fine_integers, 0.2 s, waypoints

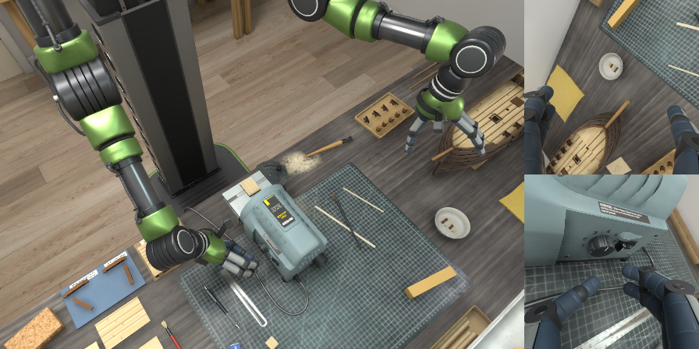R 560 -115 53, 55 57 -60, 81 -18 56, 25, tips 0 -22 145, 12 20 147, -12 20 147. L 657 353 253, 45 12 -88, -75 -49 -45, 126, tips 0 75 145, 12 -74 147, -12 -74 147. Base. Camera 809 -265 934, -42 31 -85, 59 81 0
55989,-11525,5282,-19643,-20024,-13960,2494,0,-2179,14536,1151,2002,14685,-1152,2049,14663,65744,35325,25282,-24002,13568,-4918,12610,0,7518,14543,1152,-7406,14654,-1151,-7406,14654,0,0,0

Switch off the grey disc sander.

56582,-10720,4782,-19641,-20022,-13960,2486,0,-2117,14589,1152,2077,14689,-1152,2071,14703,65727,35367,25279,-24002,13567,-4920,12610,0,7520,14542,1151,-7410,14652,-1152,-7410,14652,26,-35,0
